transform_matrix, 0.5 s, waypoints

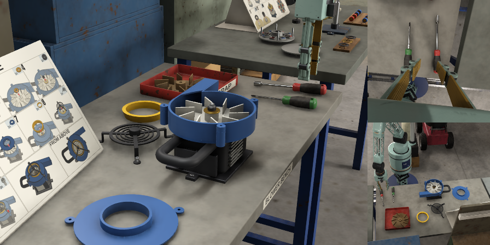R 396 -466 87, 1 2 -100, -53 -85 -2, 58. Base. Camera 817 1107 603, -3 -92 -40, -100 3 0
matrix: 0.850 -0.527 0.010 0.396 -0.528 -0.849 0.020 -0.466 -0.002 -0.022 -1.000 0.087; gripper: 0.058
base: 0.000 0.000 0.000

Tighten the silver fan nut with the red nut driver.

matrix: 0.926 -0.379 0.002 0.372 -0.379 -0.926 -0.002 -0.497 0.002 0.001 -1.000 0.076
